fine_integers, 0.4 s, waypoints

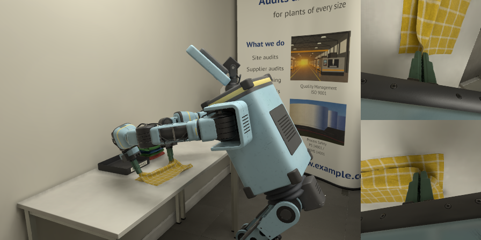R 539 -94 43, -19 10 -98, -6 -99 -9, 2. L 574 168 51, -44 -8 -89, -89 15 43, 2. Base. Camera -406 1386 616, 50 -85 -19, -87 -50 -4
53877,-9406,4318,-30298,831,3001,212,57353,16845,5109,17947,-20503,-3292,176,0,0,0

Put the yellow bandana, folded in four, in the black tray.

54768,-9550,2744,-30254,843,3397,313,58256,16706,3182,17692,-20236,-3763,291,1,-1,0
